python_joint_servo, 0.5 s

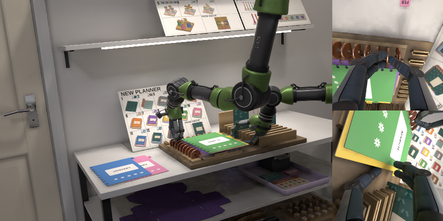R joints -48 -5 95 -4 -73 14, 435 119 837, 69 47 -55, 45 31 84, 27, tips 0 -23 146, 12 21 147, -12 21 146. L joints 17 8 89 14 -61 157, 563 349 853, -3 0 -100, 100 -4 -3, 1, tips 0 9 145, 12 -9 146, -12 -9 146. Torso joints 697. Base. Camera -796 1016 1295, 89 -41 -21, -43 -90 -8
right.servo_j([-0.836, -0.095, 1.652, -0.071, -1.269, 0.251])
right.gripper.move(0.027)
right.move_thumb(0.000, -0.023, 0.146)
right.move_index(0.012, 0.021, 0.147)
right.move_middle(-0.012, 0.021, 0.146)
left.servo_j([0.303, 0.147, 1.551, 0.243, -1.070, 2.748])
left.gripper.move(0.001)
left.move_thumb(0.000, 0.009, 0.145)
left.move_index(0.012, -0.009, 0.146)
left.move_middle(-0.012, -0.009, 0.146)
torso.move(0.697)
base.move(0.000, 0.000, 0.000)

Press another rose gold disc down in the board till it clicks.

right.servo_j([-0.832, -0.098, 1.652, -0.069, -1.261, 0.240])
left.servo_j([0.302, 0.146, 1.535, 0.245, -1.052, 2.744])
left.gripper.move(0.000)
left.move_thumb(0.000, -0.018, 0.128)
left.move_index(0.012, 0.013, 0.134)
left.move_middle(-0.012, 0.013, 0.134)
